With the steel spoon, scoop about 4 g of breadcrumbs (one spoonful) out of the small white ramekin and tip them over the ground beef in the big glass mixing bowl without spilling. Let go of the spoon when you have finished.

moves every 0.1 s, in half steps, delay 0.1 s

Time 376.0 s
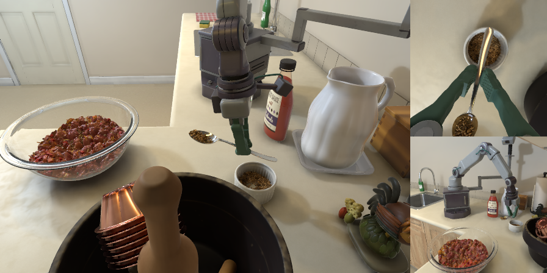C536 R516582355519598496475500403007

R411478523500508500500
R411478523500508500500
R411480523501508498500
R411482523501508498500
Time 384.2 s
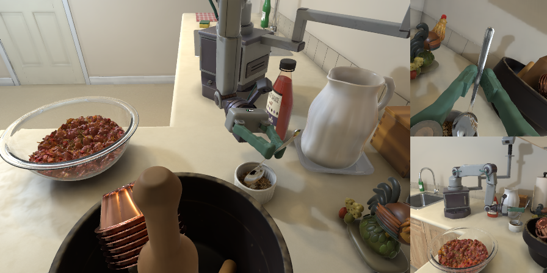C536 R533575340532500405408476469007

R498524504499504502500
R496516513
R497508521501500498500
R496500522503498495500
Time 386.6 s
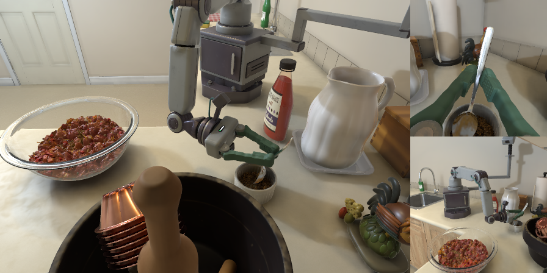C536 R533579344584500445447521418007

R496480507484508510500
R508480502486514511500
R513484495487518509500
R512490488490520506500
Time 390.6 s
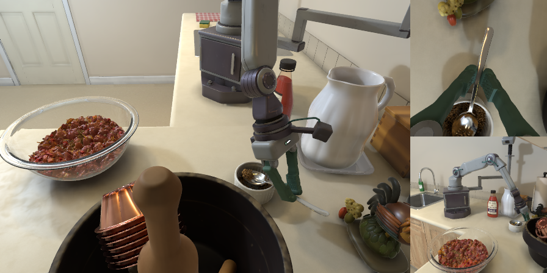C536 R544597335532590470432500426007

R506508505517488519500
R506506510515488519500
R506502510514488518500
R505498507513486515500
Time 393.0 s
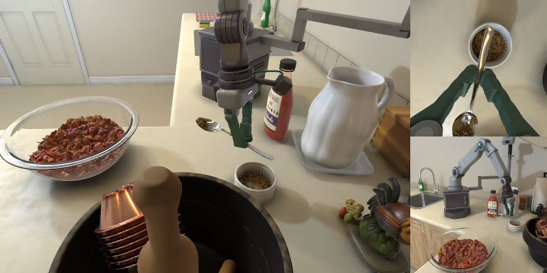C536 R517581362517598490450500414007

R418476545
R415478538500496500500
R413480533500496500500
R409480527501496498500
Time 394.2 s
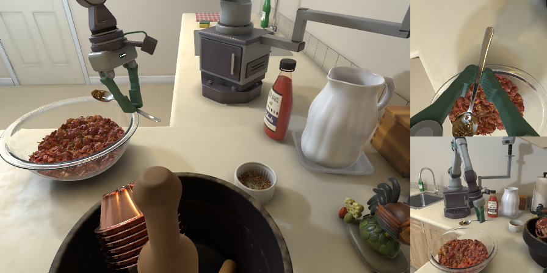C536 R458570372522597488456499410007

R461502488477498493500
R478504487470500492500
R486504487466500492500
R488502488464498491500
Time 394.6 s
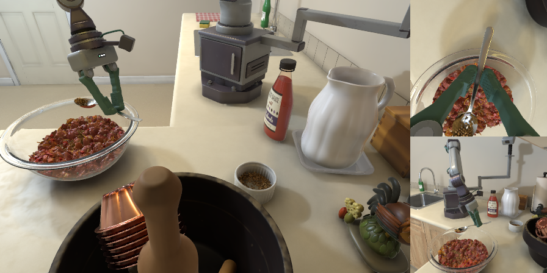C536 R452571369527592472457485411007

R487500489463498493500
R489500490462500495500
R492498494462500497500
R493496496462500499500
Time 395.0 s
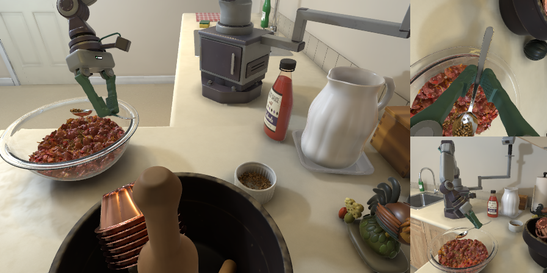C536 R449571367531577445456460419007

R496492500462500499500
R496488503462500497500
R497488505462500497500
R498488508463498498500
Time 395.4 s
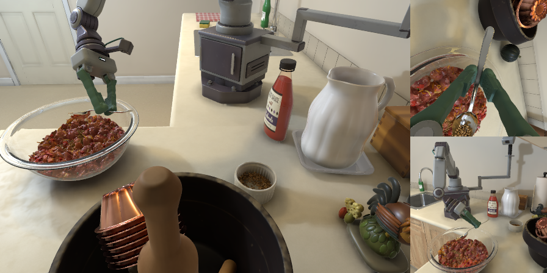C536 R448569367532560427455442432007

R500488509462498499500
R499488511463500498500
R499486511462500497500
R499486511462500497500
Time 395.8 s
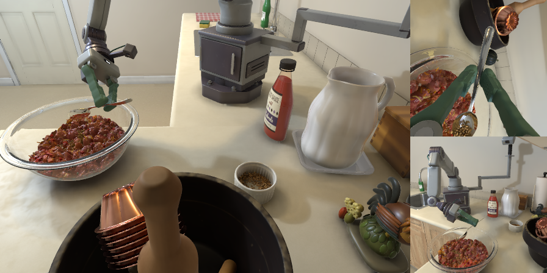C536 R448566370533534412454424454007

R499484511463500498500
R501480512463500498500
R500478513463500498500
R500476513463500498500
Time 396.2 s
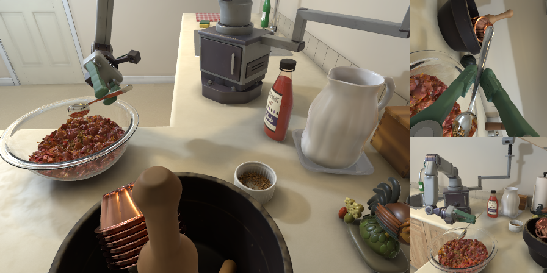C536 R448562373533507406453415477007

R497470514462500497500
R499468515462498497500
R500468513465498499500
R499472511470500499500
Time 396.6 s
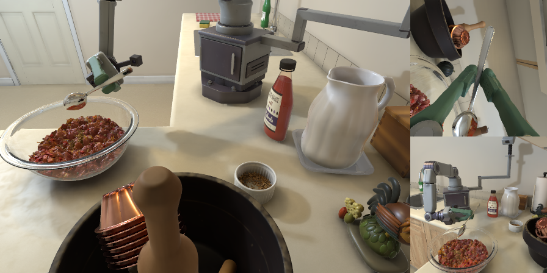C536 R448555376534480408451413501007

R498478508477500498500
R502486505486500497500
R501494503494500499500
hold
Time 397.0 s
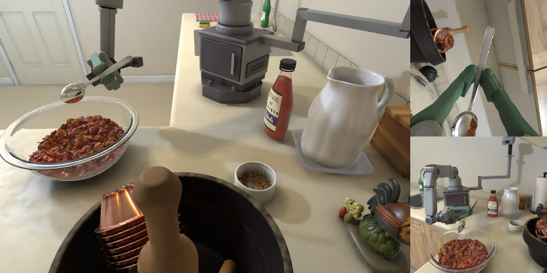C536 R448552377533469411450414512007

hold
hold
R515496501504496497500
R532488502507492495500
R553480506516488490500
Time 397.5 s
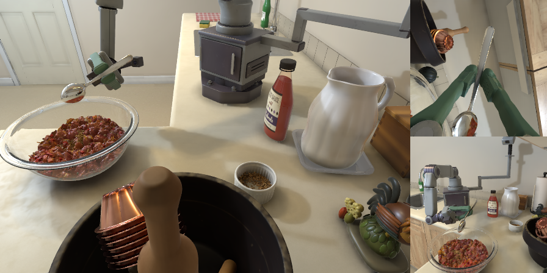C536 R450552377534470411449415509007

R573476509520482485500
R584474510523478485500
R588474507524478483500
R589478504527476482500
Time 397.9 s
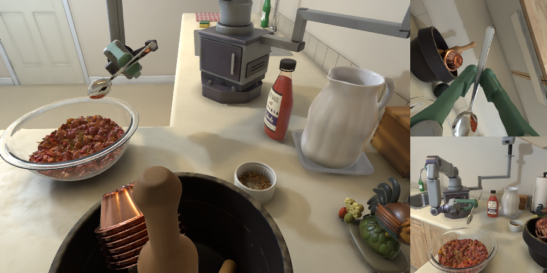C536 R466546379543480412440421489007

R589482499527476482500
R585488495524476483500
R583494489524476483500
R582500482527478482500
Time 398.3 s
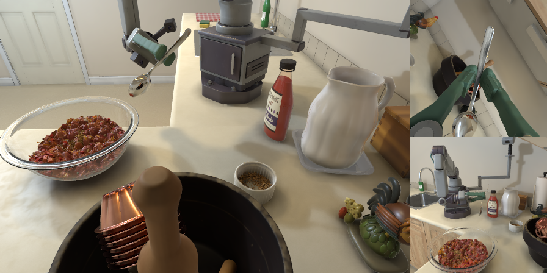C536 R483543379554489416434432467007

R580506477527478482500
R577514471526478484500
R575520465524478483500
R572526457525478481500
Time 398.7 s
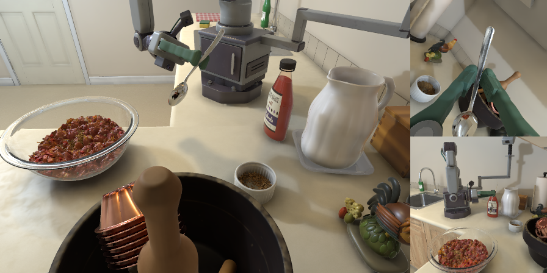C536 R503545372568497427434453441007

R570532452527480482500
R569538449526480484500
R567542444526480484500
R565544440526480484500
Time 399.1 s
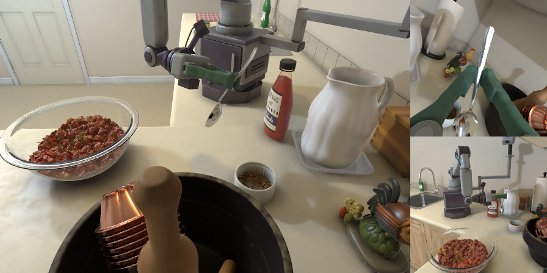C536 R517551363578500437439473425007

R560548440526480484500
R549550450520484485500
R535546464514490489500
R517536479
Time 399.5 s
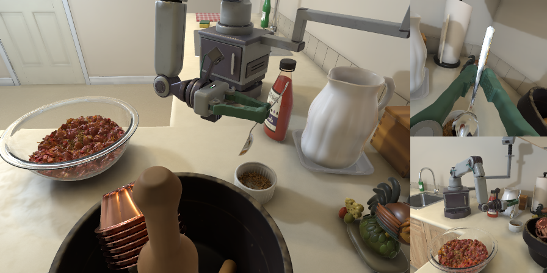C536 R531563350587499451451496413007

R504524493503500499500
hold
R500502500
hold
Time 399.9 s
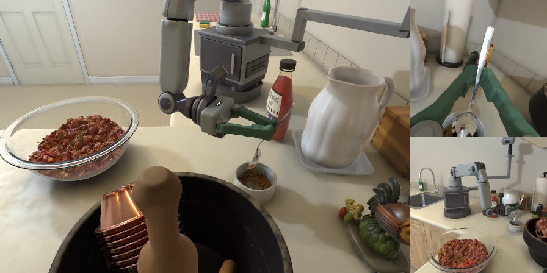C536 R533567348588499452452499412007

hold
R507506495497500505500
R515514492495500511500
R520518490490500511500
R520522490487500509500
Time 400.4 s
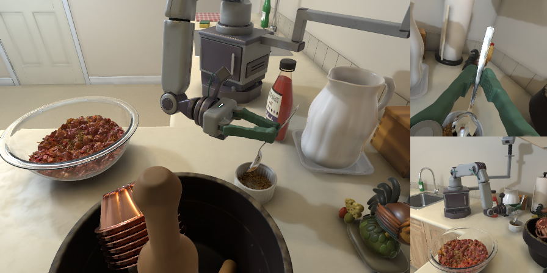C536 R534568347588502452452495413007

R520528492484500510500
R520530492484500510500
R512530495488502507500
R504528500491502505500
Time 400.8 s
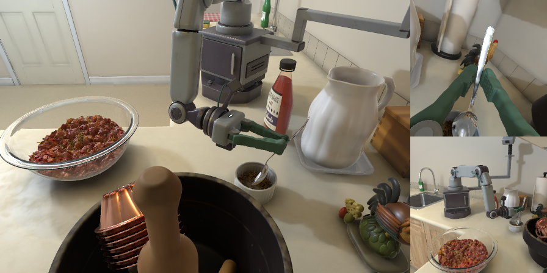C536 R539575345587503451453480414007

R493522505497500501500
R483512512
R479504516504500500500
R479498516508500497500
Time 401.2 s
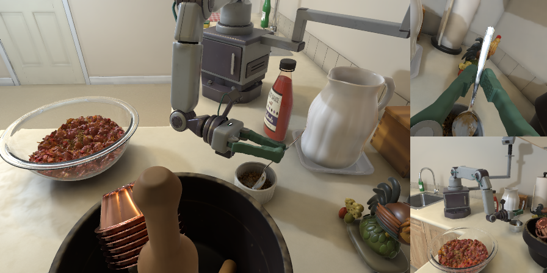C536 R537579347587503451453478415007

R486488506512500493500
R493480496516500490500
R501480489521498488500
R508486484524500487500
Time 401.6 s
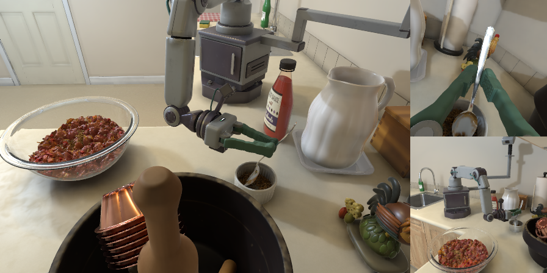C536 R535576348587503451452490413007

R513492482525500485500
R516500481526500484500
R516510486522500486500
R512514490516502490500
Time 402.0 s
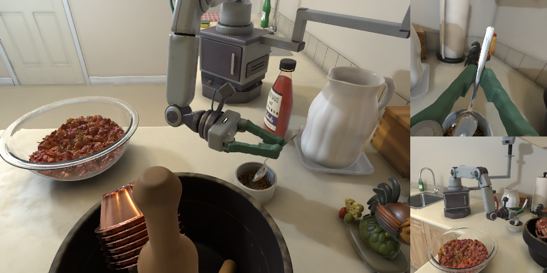C536 R538575344588502452453513413007

R501518498509502495500
R489518504
R479512507499500502500
R474504512496500503500
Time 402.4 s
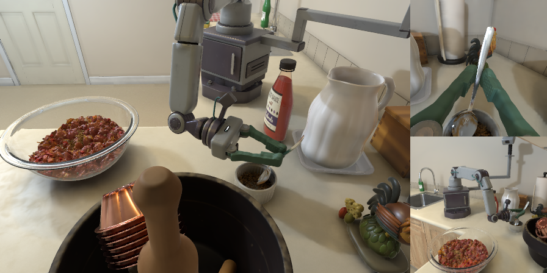C536 R537578343588502452452519414007

R479494512493500505500
R488486507488500507500
R500482504485500508500
R515480501483498507500
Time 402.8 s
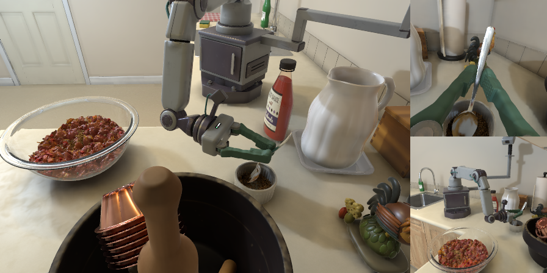C536 R533577346587503451451511413007

R528484493486498506500
R530492488490500506500
R528498489494500504500
R520500492495500502500
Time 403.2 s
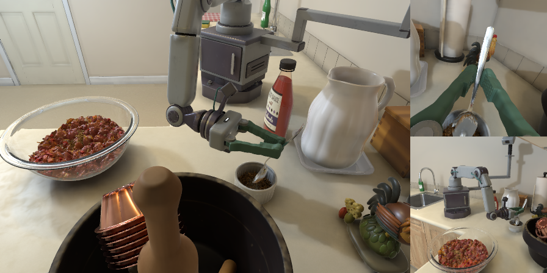C536 R539574344588503452452500412007

R510502494
hold
R500500500
hold
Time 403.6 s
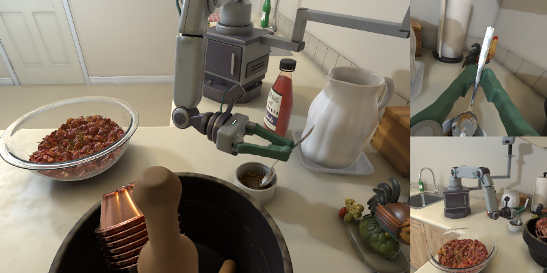C536 R541575343588502452452498412007

hold
R500506500
R498512499
R497518501501500503500
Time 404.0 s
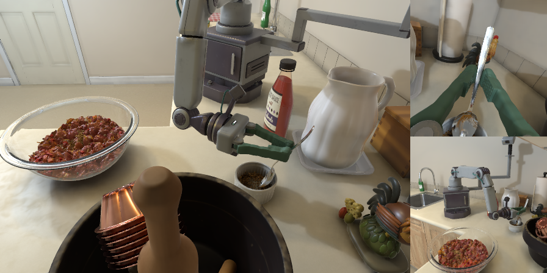C536 R541575343588502452452498412007

R496520503503500504500
R491516505504500506500
R488510507505500512500
R488508507508500515500
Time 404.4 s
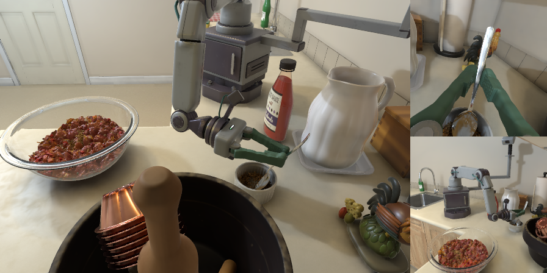C536 R539579344587508452452498412007

R490510506510500516500
R494512504509500518500
R497512501511500519500
R504514497514500522500
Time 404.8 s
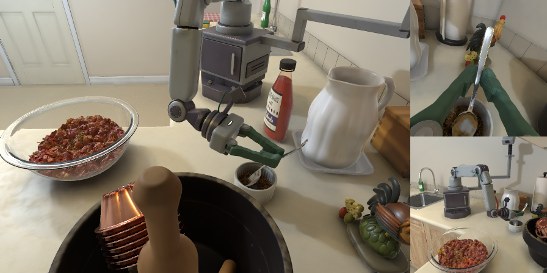C536 R537582345585524453452499412007

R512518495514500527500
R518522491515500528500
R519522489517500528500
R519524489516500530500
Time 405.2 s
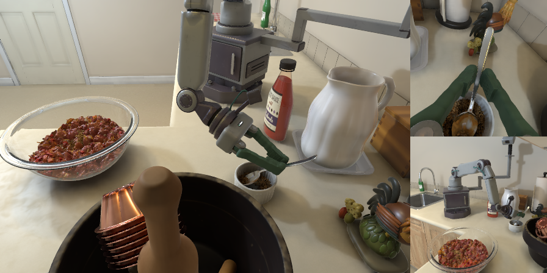C536 R540586343578546458453499412007

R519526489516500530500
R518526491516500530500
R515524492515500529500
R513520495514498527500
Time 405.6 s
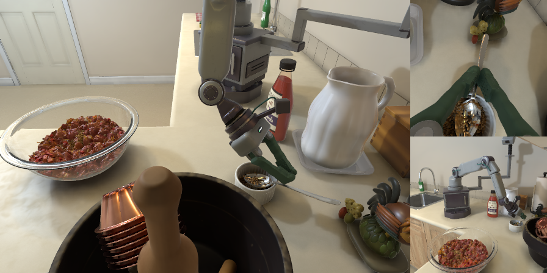C536 R544592341565567465453499412000

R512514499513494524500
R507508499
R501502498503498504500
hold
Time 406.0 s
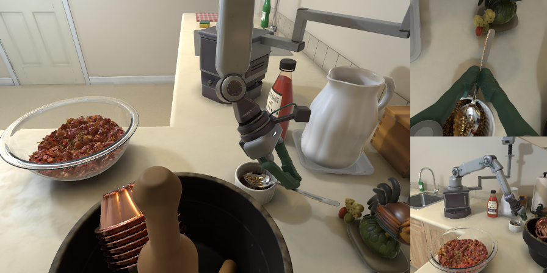C536 R546594341558576471456500410000

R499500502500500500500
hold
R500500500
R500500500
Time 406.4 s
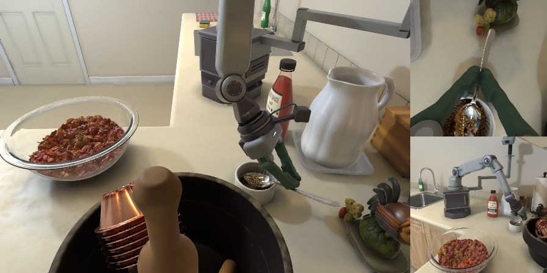C536 R546594341558576471456500410000

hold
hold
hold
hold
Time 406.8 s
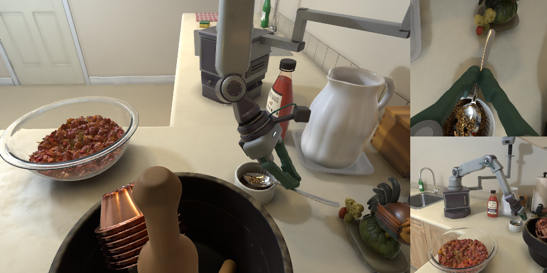C536 R546594341558576471456500410000

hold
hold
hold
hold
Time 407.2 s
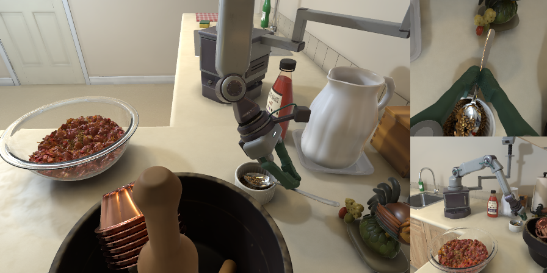C536 R546594341558576471456500410000

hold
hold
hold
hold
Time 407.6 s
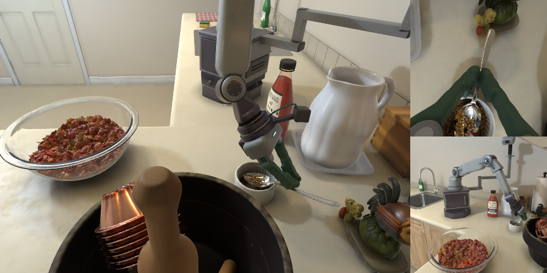C536 R546594341558576471456500410000

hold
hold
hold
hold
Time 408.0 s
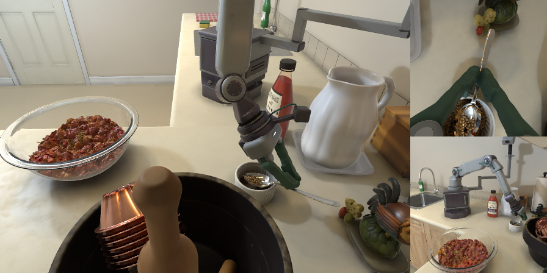C536 R546594341558576471456500410000

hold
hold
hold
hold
